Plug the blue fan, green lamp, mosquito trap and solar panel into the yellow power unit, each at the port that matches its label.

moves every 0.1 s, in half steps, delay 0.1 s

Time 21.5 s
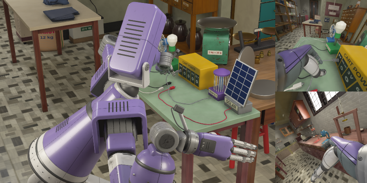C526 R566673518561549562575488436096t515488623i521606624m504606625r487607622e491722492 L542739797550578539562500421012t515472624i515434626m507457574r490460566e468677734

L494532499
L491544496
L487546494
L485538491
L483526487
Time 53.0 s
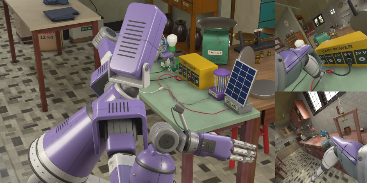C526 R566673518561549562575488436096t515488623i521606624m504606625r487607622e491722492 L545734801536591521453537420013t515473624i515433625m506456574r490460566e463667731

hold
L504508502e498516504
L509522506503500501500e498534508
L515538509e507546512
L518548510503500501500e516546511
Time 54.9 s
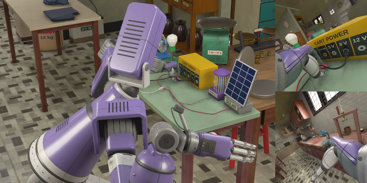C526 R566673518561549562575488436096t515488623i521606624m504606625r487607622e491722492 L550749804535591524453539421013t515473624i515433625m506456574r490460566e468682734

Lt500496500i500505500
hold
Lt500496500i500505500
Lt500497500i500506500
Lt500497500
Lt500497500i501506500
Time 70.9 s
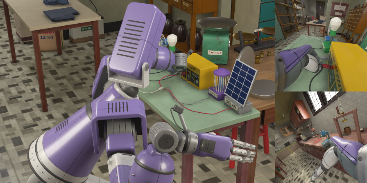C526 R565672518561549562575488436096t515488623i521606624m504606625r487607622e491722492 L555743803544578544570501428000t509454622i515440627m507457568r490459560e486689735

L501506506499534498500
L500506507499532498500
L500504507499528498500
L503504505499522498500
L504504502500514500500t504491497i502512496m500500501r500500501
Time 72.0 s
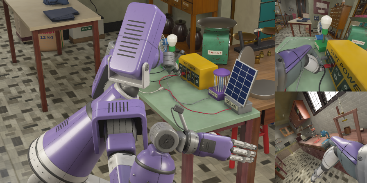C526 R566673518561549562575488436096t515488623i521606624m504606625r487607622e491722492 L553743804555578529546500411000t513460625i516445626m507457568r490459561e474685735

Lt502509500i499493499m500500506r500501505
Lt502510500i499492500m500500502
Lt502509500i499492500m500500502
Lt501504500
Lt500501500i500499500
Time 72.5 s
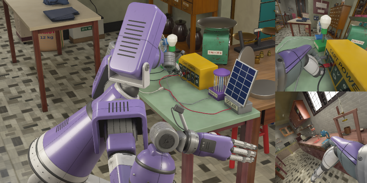C526 R566673518561549562575488436096t515488623i521606624m504606625r487607622e491722492 L554743804555578528545500411009t515470624i515436625m506457574r490460566e474685735

Lt500499500i500501500
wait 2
L491486496t500502500i500498500
L479472489e468496499
L460460473500494500500t500502500e448486492
L446460458500490500500e439478489
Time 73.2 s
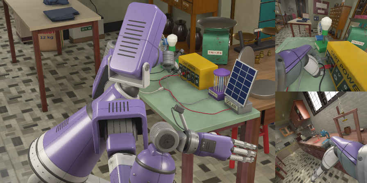C526 R566673518561549562575488436096t515488623i521606624m504606625r487607622e491722492 L552740803555578529546500411010t515471624i516435625m506457574r490460566e471684735

L433470443498486501500e434474485
L430484433498482501500e437478483
L432498429498480501500e444486483
L433506426497480502500i499499500
L433514426497482502500
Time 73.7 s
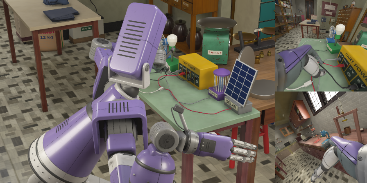C526 R566673518561549562575488436096t515488623i521606624m504606625r487607622e491722492 L535734788551578536557500418012t515472624i516435625m506457574r490460566e455679731

L434520428498482504500
L442520437499484503500
L459518453498486501500
L477512474
hold
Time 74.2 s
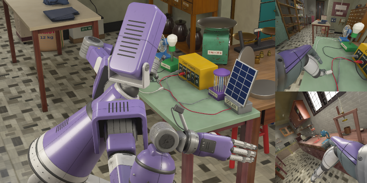C526 R566673518561549562575488436096t515488623i521606624m504606625r487607622e491722492 L519738771544579542569500428012t515472624i515434625m506457574r490460566e446675727

hold
hold
L500500500
L501502502
L512512511
L523524521e530518514
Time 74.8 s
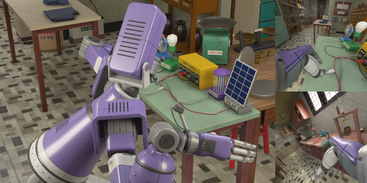C526 R566673518561549562575488436096t515488623i521606624m504606625r487607622e491722492 L518739771543580542570500429012t515472624i515434625m506457574r490460566e446675727

L530532529e539522518
L531536530e539520518
L525538525
L515534517
L507526507
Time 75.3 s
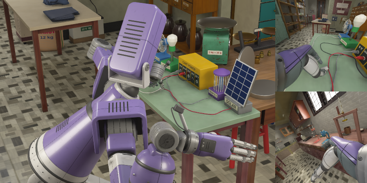C526 R566673518561549562575488436096t515488623i521606624m504606625r487607622e491722492 L525748777543580542570500429012t515472624i515434625m506457574r490460566e455679731

L504518502
hold
hold
hold
Lt500496500i501504500
L500500500
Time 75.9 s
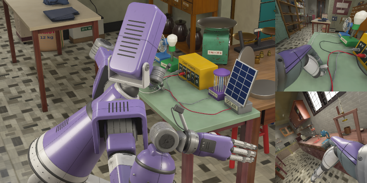C526 R566673518561549562575488436096t515488623i521606624m504606625r487607622e491722492 L526751778543580542570500428012t515472624i515434625m506457574r490460566e458680732

Lt500496500i500504500
Lt500496500i500504500
Li500504500
Lt500496500i501504500
Lt500501500i500501500
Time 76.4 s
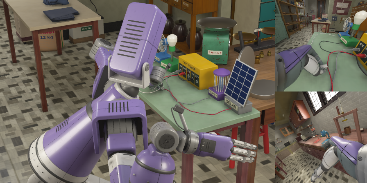C526 R566673518561549562575488436096t515488623i521606624m504606625r487607622e491722492 L526751778543580542570500428003t515466624i516440626m506457574r490460566e458680732

Lt500494498i501506498m500500499r500500499
Lt501488496i502512496m500500497r500500497
Lt501484494i502515494
L503492498m500500497r500500497
L511478495t502485495m500500497r500500497
L524464492500504500500m500500497
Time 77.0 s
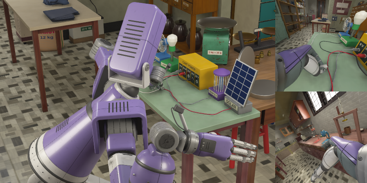C526 R566673518561549562575488436096t515488623i521606624m504606625r487607622e491722492 L526751778543580542570500428000t515465624i516442625m506456571r490460563e458680732

L539452490500510500500m500500497r500499497
L561452488500518500500
L582460489500524500500m500500497r500499497e534514509
L596476492501526502500e548522512
L606486495500528500500m500500497r500499498
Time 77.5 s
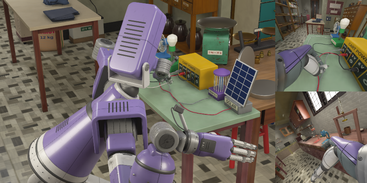C526 R566673518561549562575488436096t515488623i521606624m504606625r487607622e491722492 L539740775548580536561500421000t515465624i516442625m506456567r490459558e461681733

L594500500500526500500
L578512503502522499500
L556520507502514499500m500499498r500499499
L531520509
L515516505499502498500
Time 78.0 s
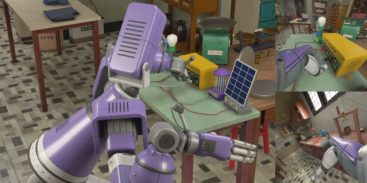C526 R566673518561549562575488436096t515488623i521606624m504606625r487607622e491722492 L562741775554580526543500410001t515465624i516442625m506456564r490458556e475685735

L504508502
hold
hold
L508500502502492499500
L514498503502486499500
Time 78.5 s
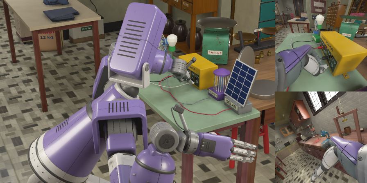C526 R566673518561549562575488436096t515488623i521606624m504606625r487607622e491722492 L564743776554580525543500410001t515465624i516442625m506455563r490457555e477686735

L514498503502490499500
L511500503
L509500504
L509500504500498500500
L507500503500496500500
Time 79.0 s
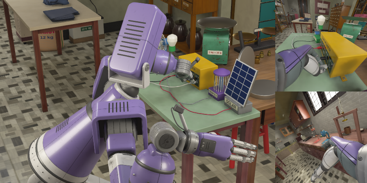C526 R566673518561549562575488436096t515488623i521606624m504606625r487607622e491722492 L568742777553579530548500413001t515465624i516442625m506455563r490457555e482688735

L508500502500494500500
L508500502500490500500
L510502501499488498500
Lt505486495
L507500500500498500500
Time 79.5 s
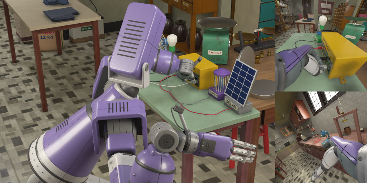C526 R566673518561549562575488436096t515488623i521606624m504606625r487607622e491722492 L568742777551579533555500416000t513464623i516442625m506455563r490457555e485689735

hold
hold
L512504500502488499500t507482494i504520492r500500501
L516504499502476499500t508470486i506531484m500500501
L520504497500472500500t510462479i508539476
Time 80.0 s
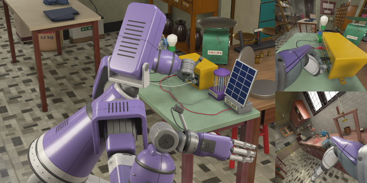C526 R565672518561549562575488436096t515488623i521606624m504606625r487607622e491722492 L569742777549579536558500419000t513463623i517442625m506455563r490457556e488690735

L518502498499478498500i506539475
L517502501499486498500t511463479
L515502502500492500500m500500499r500500499
L512502500
hold
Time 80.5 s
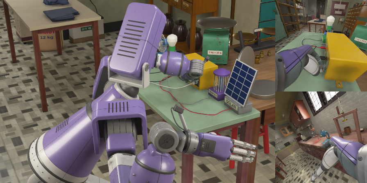C526 R566673518561549562575488436096t515488623i521606624m504606625r487607622e491722492 L572743777542579544572500430000t512461622i516441625m507455563r490457556e497692733

hold
hold
Lt512465480i509541474
hold
hold
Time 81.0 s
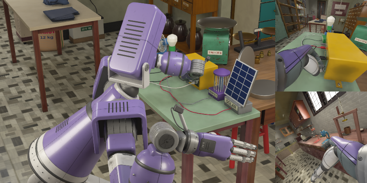C526 R566673518561549562575488436096t515488623i521606624m504606625r487607622e491722492 L572743777542579544572500431000t512461622i516440625m507455563r490457555e497692733

hold
hold
Lt512466482i509539477
L502502503500510500500t506483493i504521492
L495502508500520500500t499500500i501500500
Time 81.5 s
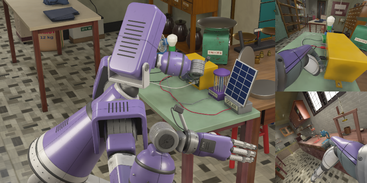C526 R566673518561549562575488436096t515488623i521606624m504606625r487607622e491722492 L572743777542579544572500430000t515461623i516440625m507455563r490457555e497692733

L494502509500528500500t498501500i499499500
L495502508500530500500t499501500i498499500
L493502504500528500500t500501499i499499499
L487502501498526501500t500502499i499497499
L479502497498522501500t500503499i499496499
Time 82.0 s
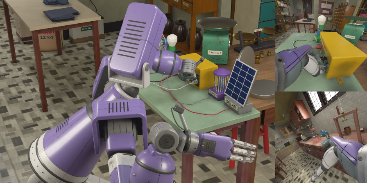C526 R566673518561549562575488436096t515488623i521606624m504606625r487607622e491722492 L571743778551580532552500415003t513464623i516438625m507455563r490457555e488690735

L474502493500518500500i499498500
L479504492500512500500i500501500
L484504493t501502501i500501500m500501503r500501503
Lt502503502m500501507r500501505
Lt502503502m500501505r500501506
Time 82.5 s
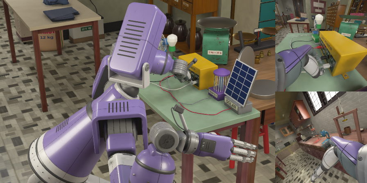C526 R566673518561549562575488436096t515488623i521606624m504606625r487607622e491722492 L565744776554580526542500409007t513468623i515436625m507456564r490458557e478686736

Lr500501506
Li500500501m500501504r500501505
Lt501498500m500500506r500501504
L500502500t500495500i500504500
L498504501i500506500
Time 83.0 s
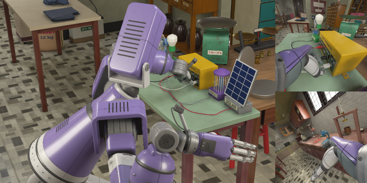C526 R566673518561549562575488436096t515488623i521606624m504606625r487607622e491722492 L565744776554580526542500409008t515469624i515435626m507457573r490460566e478686735

Lt500496500i500506500
L500500500t500496500i501505500
L502496499500498500500t500496500i501506500
L503494498500494500500t501500500i500504500
L508494497500486500500t501494498i501508497m500500499r500500499
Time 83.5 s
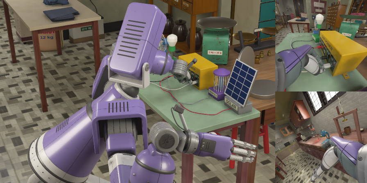C526 R566673518561549562575488436096t515488623i521606624m504606625r487607622e491722492 L565744776554580526544500410000t514465625i516442627m507457574r490460566e478686735

L512498497500476500500t502487495i502513494m500500497r500500497
L515502498499468498500t503480492i503518491
L518502498499464498500t505479492i504521491m500500497r500500497
L521500499502468499500i504522490m500500497r500500497
L524502497502472499500t505484494i504521491m500500497
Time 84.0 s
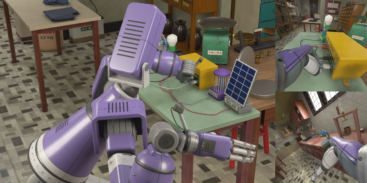C526 R565673518561549562575488436096t515488623i521606624m504606625r487607622e491722492 L566743776545580539565500424000t512460623i516442626m507456570r490460562e487690735

L525502499502482499500t505490497i503517494m500500497r500500497e547506492
L522502501500492500500t505493498i502514495m500500497
L520504502499498498500t506493498i503516494r500499498
Lt506492497i503518493m500499498
Lt506496499i502514495r500499499
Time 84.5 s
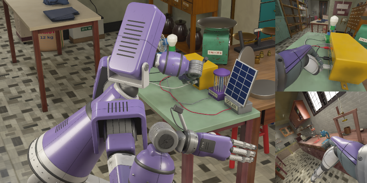C526 R565672518561549562575488436096t515488623i521606624m504606625r487607622e491722492 L568743776539580544574501433000t510457621i517442626m507456566r490459559e496691734

Lt505501501i500510497m500500501r500500501
L518504503501504497500
L517504504501510497500m500501503r500500502
L512504504499518498500t506499500i502512496
L508504505499526498500t506501501i502511497
L503504505501530497500
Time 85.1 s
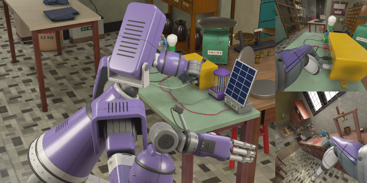C526 R565673518561549562575488436096t515488623i521606624m504606625r487607622e491722492 L568743776543580541569500428000t510457622i516441626m507457568r490459560e494691734

L500504504501532497500
L499502506499532498500t505498500m500500501r500501501
L500502504500528500500
L502502503500522500500r500500501
hold
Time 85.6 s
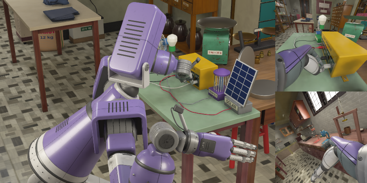C526 R566673518561549562575488436096t515488623i521606624m504606625r487607622e491722492 L567743776552580530549500413000t513461623i516444626m507457569r490459561e482688735

L504502502499506498500
hold
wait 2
Lt502498499i501503498m500500502r500500501
Lt502505500i500496499r500501503
Lt502510501i499491500m499500504r500501504
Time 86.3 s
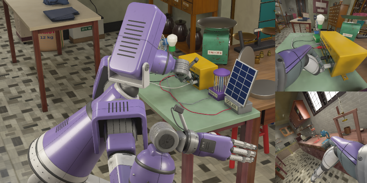C526 R566673518561549562575488436096t515488623i521606624m504606625r487607622e491722492 L566743776553580527546500411000t513462624i516444625m507457570r490459562e480687735

Lt502510501i499490501m499500502
Lm500500502r500500502
Lt500502500m500500501
Li499500500m500500501
L499498498
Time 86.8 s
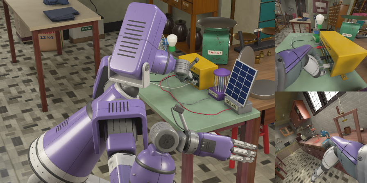C526 R566673518561549562575488436096t515488623i521606624m504606625r487607622e491722492 L567743776554580527546500411013t515472624i515434626m506457574r490460566e480687735

L496482498
L490460495
L474440488
L457428480
L445430476
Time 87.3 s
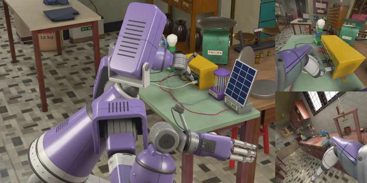C526 R566673518561549562575488436096t515488623i521606624m504606625r487607622e491722492 L563734774554580527546500411012t515472624i515434626m506457574r490460566e476686735

L444442474
L454456479e450492491
L470470486e465500493
L483484492
hold
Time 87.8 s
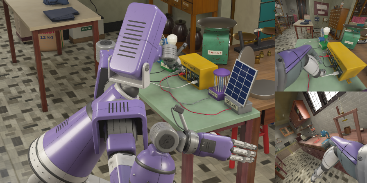C526 R566673518561549562575488436096t515488623i521606624m504606625r487607622e491722492 L551721769554580527546500411012t515472624i515434626m506457574r490460566e463682733

hold
hold
hold
hold
hold
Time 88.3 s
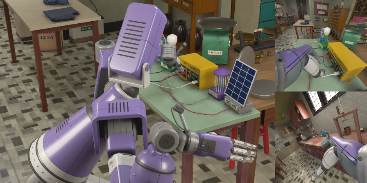C526 R566673518561549562575488436096t515488623i521606624m504606625r487607622e491722492 L551721769554580527546500411012t515472624i515434626m506457574r490460566e462682733

hold
hold
hold
hold
hold
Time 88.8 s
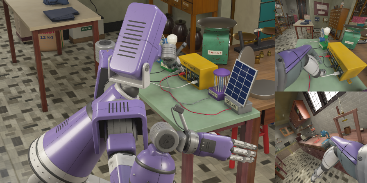C526 R566673518561549562575488436096t515488623i521606624m504606625r487607622e491722492 L551721769554580527546500411012t515472624i515434626m506457574r490460566e462682733

done
